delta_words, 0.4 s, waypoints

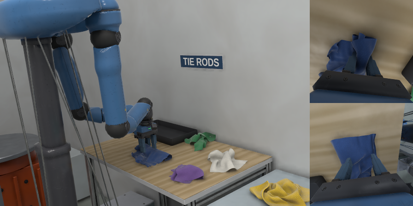R -88 609 1726, 0 100 1, -79 0 -61, 57. L -115 667 1871, 0 100 0, 79 0 61, 31. Base. Camera 1544, -2 22 98, 100 9 0

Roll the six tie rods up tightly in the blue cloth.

R right 40 down 3 away 35 tipaway 0 open 11 L down 1 tipaway 0 close 5
